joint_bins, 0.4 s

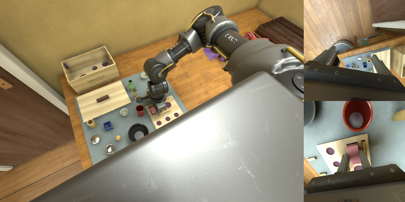R joints 73 30 -117 113 -62 -27 -97, 373 -214 44, 0 0 -100, 100 -6 0, 30. L joints 125 55 -128 128 -71 11 -144, 411 371 318, 0 0 -100, 84 -54 0, 110. Torso joints 861. Base. Head -30 62. Camera 106 -32 738, 41 -23 -88, -50 -87 0

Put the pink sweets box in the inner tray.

124 127 127 123 132 127 123 0 128 128 128 128 128 128 128 255 128 128 128 128 128 128
